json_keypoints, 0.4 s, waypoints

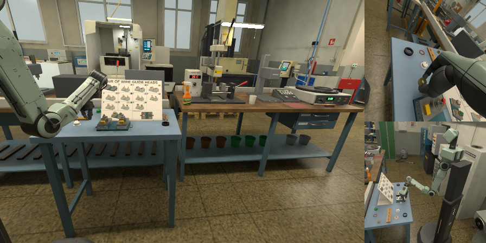R 337 356 954, 0 0 -100, -40 92 0, 10, tips 20 36 148, 21 75 150, 8 54 76, -14 52 67. Base. Camera 221 -727 1320, 56 74 -37, 81 -58 5
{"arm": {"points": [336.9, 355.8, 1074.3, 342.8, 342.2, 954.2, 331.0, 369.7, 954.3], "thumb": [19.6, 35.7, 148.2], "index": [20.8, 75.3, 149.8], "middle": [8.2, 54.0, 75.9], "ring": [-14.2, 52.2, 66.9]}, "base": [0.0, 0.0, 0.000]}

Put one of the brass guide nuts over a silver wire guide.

{"arm": {"points": [417.2, 366.1, 1094.8, 419.9, 356.8, 974.7, 413.5, 375.8, 974.8], "thumb": [20.7, 44.4, 146.2], "index": [21.9, 66.4, 147.5], "middle": [8.1, 53.3, 76.5], "ring": [-14.2, 52.2, 66.8]}}
